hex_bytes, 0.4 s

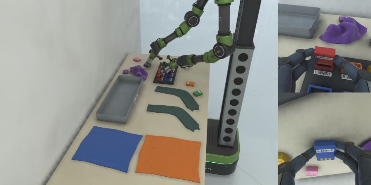R 43 1059 2038, -38 91 17, -41 0 -91, 37, tips 0 -26 145, 12 29 146, -12 27 147. L 130 992 1785, -82 56 10, 15 4 99, 34, tips 0 26 145, 12 -28 147, -12 -23 146. Base. Camera 1080, -2 55 83, 100 4 0

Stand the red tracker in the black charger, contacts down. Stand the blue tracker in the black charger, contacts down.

800800800800800800D358008008008008008008008008007AC80684081F7D480CD96800800800800800800800800800800800800
